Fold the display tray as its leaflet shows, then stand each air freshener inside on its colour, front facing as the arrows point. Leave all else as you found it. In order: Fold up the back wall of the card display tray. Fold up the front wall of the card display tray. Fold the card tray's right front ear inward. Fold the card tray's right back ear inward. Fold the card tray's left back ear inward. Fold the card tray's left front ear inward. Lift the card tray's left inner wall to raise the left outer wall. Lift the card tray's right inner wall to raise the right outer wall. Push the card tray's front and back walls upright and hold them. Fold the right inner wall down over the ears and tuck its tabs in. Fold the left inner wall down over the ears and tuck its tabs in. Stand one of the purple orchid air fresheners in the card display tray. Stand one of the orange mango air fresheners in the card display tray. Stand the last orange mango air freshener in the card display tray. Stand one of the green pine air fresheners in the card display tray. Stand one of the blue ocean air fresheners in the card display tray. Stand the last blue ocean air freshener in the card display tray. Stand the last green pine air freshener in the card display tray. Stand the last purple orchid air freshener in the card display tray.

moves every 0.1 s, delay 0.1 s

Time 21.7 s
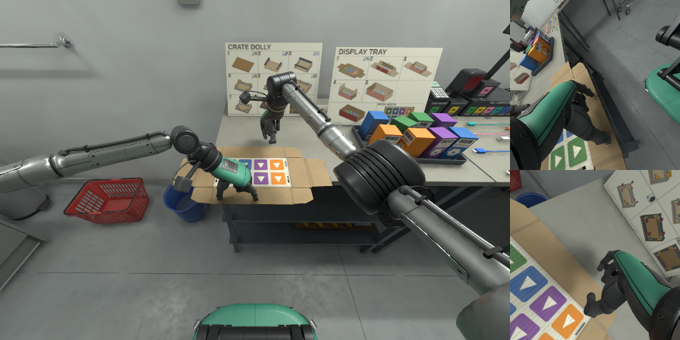C547 R513600375509594467477534591032t515514608i516579609m506543574r490540566l478539560e549553292 L487605317498600500400498500061t515505624i515402625m506456574r490460566l479461560e395545274 E500538

R501513497500499500500 L500508500
R500508491 L500505500
R500503484
R500500480 L500500499
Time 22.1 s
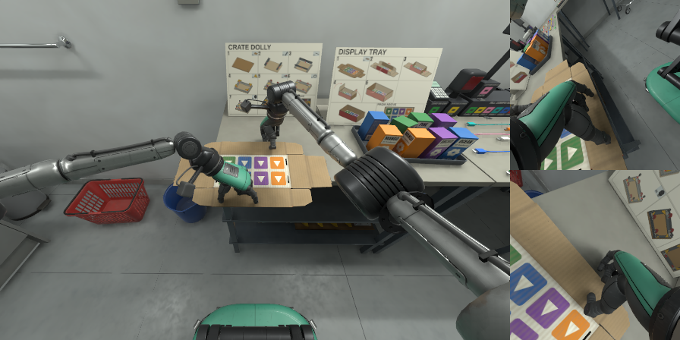C547 R513604373509594467476534591032t515514608i516579609m506544574r490540566l478539560e553559291 L488607317498600500400498500061t515505624i515402625m506456574r490460566l479461560e396546274 E500538

R501500480 L500499499501499500500
R500500487 L500491501502499500500
L500482504505500500500
L500481514512501500500
